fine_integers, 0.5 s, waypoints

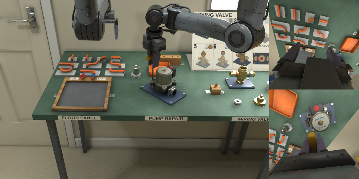R 239 17 152, 0 0 -100, -80 -60 0, 21. L 450 240 186, 0 0 -100, 0 -100 0, 94. Base. Camera -767 89 701, 83 1 -56, 1 -100 0
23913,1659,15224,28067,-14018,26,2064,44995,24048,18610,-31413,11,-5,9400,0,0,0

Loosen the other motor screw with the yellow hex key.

23907,1630,15234,31331,2629,36,1483,44974,24055,18607,-31414,10,-1,9400,-5,1,0
